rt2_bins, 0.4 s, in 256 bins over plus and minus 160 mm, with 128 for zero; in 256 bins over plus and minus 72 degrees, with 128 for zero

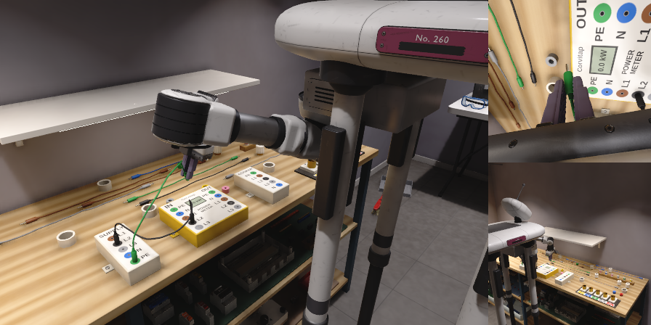R 620 133 126, 18 22 -96, -96 -18 -23, 11. Base. Camera -164 662 611, 64 -63 -43, -70 -71 0

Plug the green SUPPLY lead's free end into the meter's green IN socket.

0 108 163 116 161 150 120 254 128 128 128
